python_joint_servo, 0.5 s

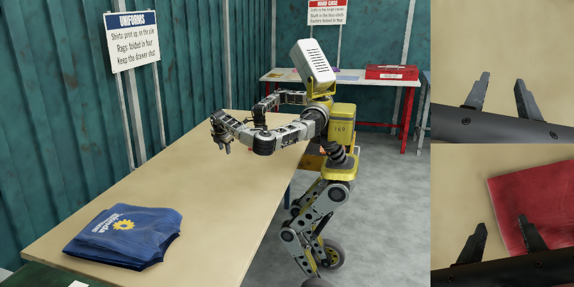R joints 85 27 -90 112 84 -91 73, 371 -62 863, 1 -4 -100, 20 -98 4, 49. L joints 90 68 -80 100 109 -85 -83, 443 277 959, 5 -38 -92, -90 39 -21, 39. Torso joints 348. Base. Camera -182 1711 1620, 40 -84 -37, -91 -41 -5
right.servo_j([1.480, 0.470, -1.575, 1.948, 1.468, -1.593, 1.279])
right.gripper.move(0.049)
left.servo_j([1.567, 1.178, -1.400, 1.737, 1.896, -1.483, -1.442])
left.gripper.move(0.039)
torso.move(0.348)
base.move(0.000, 0.000, 0.000)

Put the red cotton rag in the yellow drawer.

right.servo_j([1.456, 0.473, -1.598, 1.971, 1.433, -1.581, 1.302])
left.servo_j([1.567, 1.177, -1.400, 1.738, 1.895, -1.483, -1.442])
